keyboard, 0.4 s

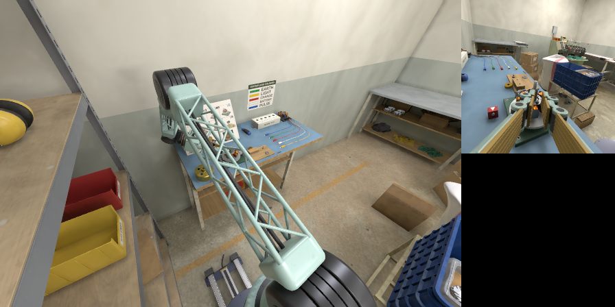R -35 652 821, 95 31 -2, -1 -1 -100, 16. Base. Camera 745, 0 64 77, 100 0 0

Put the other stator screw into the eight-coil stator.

> a1 r49 w2 i3 e2 j1 z4
